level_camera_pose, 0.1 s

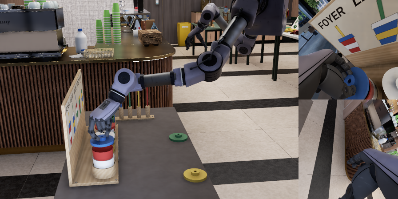R 279 335 2100, 23 95 21, -87 10 49, 96, tips 15 -12 123, 26 105 124, 5 106 125, -16 106 122, -40 102 103. L -186 503 1177, 0 100 1, 82 -1 57, 25, tips 15 -28 124, 22 -67 125, 5 -68 125, -12 -42 56, -28 -39 51. Base. Camera 670, -1 30 95, 100 2 0
R570584775523595521413510549096t500500500i500500500m500500500r500500500l500500500 L454626544500600501582499557025t500500500i500500500m500500500r500500500l500500500 B500500500

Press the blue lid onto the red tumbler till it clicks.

L454626544500600500582500557010t501487497i499507498m500507498l500500501
